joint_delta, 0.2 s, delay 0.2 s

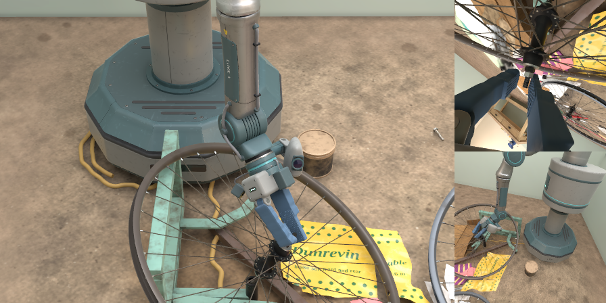R joints -21 108 66 -16 -43 -24, 598 269 234, 61 43 -67, -76 56 -32, 21. Torso joints 10. Camera 1488 171 1285, -73 -3 -68, -2 100 -2

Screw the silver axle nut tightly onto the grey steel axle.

R500500499500501500487
